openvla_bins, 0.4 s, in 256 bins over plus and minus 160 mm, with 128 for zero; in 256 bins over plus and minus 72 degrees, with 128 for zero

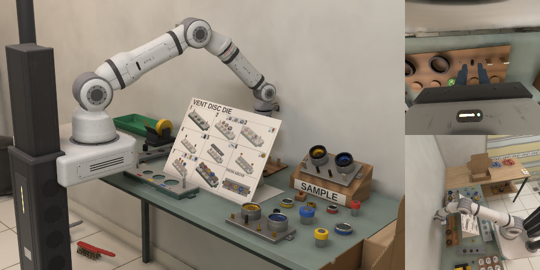R 230 49 2077, -2 95 30, 74 22 -64, 24. Base. Camera 740, 2 -95 -30

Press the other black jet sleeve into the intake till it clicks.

128 135 130 128 128 128 55 128 128 128
